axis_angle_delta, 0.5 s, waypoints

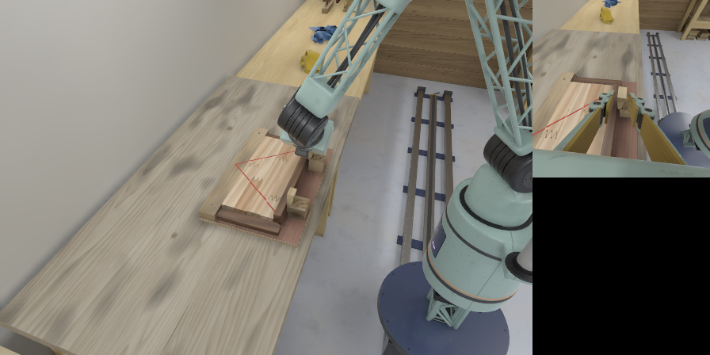R 589 27 109, 6 -71 -70, -100 0 -9, 34. Base. Camera 412 946 786, 25 -71 -66, -94 -34 0

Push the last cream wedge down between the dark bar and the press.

position: 0.0 0.0 3.1; rotation: 0.97 -0.22 0.08 0.6
base: 0.0 0.0 0.0
